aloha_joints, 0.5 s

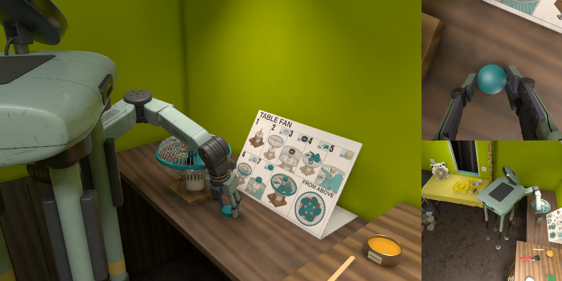R joints 29 101 96 120 102 86 -111, 304 -475 26, 26 -21 -94, -62 -78 1, 46. Torso joints 617. Base. Camera -662 -309 664, 92 -11 -38, -12 -99 -2
[0.502, 1.759, 1.677, 2.090, 1.786, 1.501, -1.943, 0.39, 0.617, 0.000, 0.000, 0.000]

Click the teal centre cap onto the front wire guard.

[0.520, 1.843, 1.540, 2.048, 1.644, 1.574, -1.892, 0.31, 0.617, 0.000, 0.000, 0.000]
